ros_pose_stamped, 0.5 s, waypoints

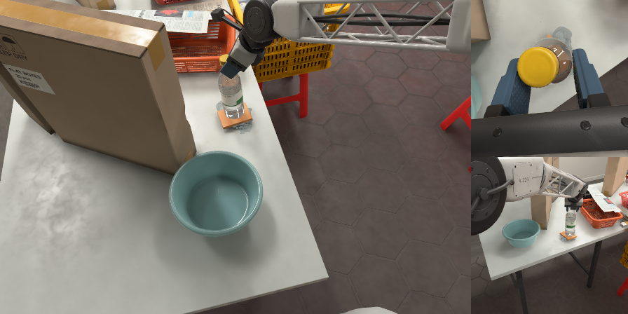R 1206 -220 960, 52 10 -85, 20 -98 0, 46. Camera 831 368 1597, 30 -45 -84, -87 -49 -4
pose: {position: {x: 1.2060, y: -0.2202, z: 0.9604}, orientation: {x: -0.956, y: -0.096, z: -0.277, w: 0.027}}
gripper: {position: 0.0459}

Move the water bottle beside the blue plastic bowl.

pose: {position: {x: 1.2058, y: -0.2211, z: 0.9608}, orientation: {x: -0.956, y: -0.096, z: -0.276, w: 0.028}}
